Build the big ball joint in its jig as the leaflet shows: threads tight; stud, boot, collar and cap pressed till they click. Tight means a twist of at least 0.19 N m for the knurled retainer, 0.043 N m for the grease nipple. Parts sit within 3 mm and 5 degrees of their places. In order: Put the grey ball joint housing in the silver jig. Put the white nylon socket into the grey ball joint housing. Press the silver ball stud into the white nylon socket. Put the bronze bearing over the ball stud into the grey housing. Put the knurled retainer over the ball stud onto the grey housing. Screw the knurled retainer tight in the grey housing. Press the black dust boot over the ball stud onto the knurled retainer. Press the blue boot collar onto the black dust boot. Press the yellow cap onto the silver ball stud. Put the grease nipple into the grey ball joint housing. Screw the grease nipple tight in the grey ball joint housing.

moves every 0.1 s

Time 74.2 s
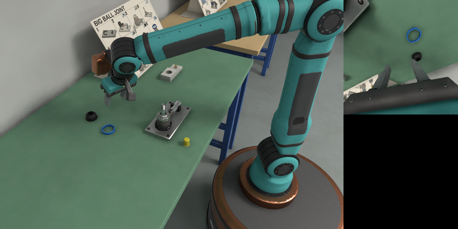C541 R447652444468591528429497429056

R475507503503479507500
R475507503503479506503
R476507502504479506500
R476508502504479506496
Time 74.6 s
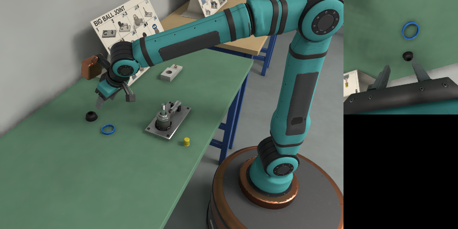C541 R437655445456587521451496413059

R477508502504479507500
R476508502503478507500
R476508502503478506505
R477509502503479506500
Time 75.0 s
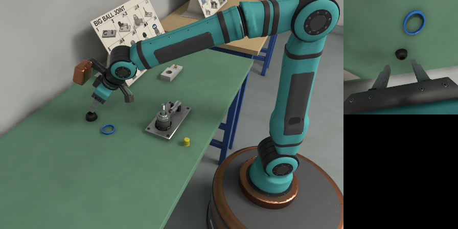C541 R428659445445583511477498403054

R480510501503482505500
R484510501502486504500
R490506501501492503500
hold
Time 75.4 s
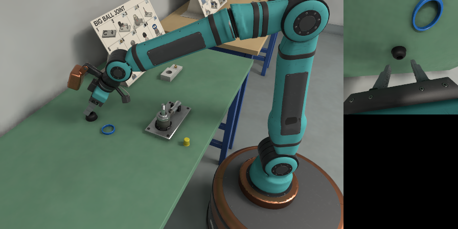C541 R421663445440580503496500400054

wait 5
R502499500
hold
hold
hold
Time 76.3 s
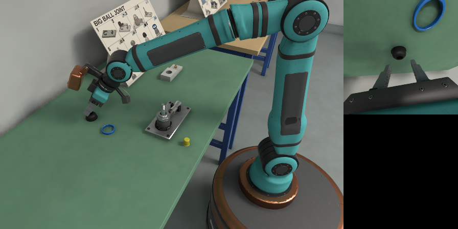C541 R421663445439579502496500400054

R501504500500500500503
R501510500500500500497
R500517499
R500518499
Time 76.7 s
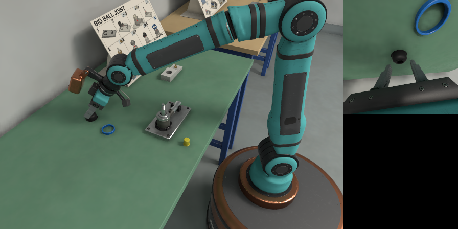C541 R421668445439579502496500400051

R501515500
R501509500
hold
R501500500500500500503
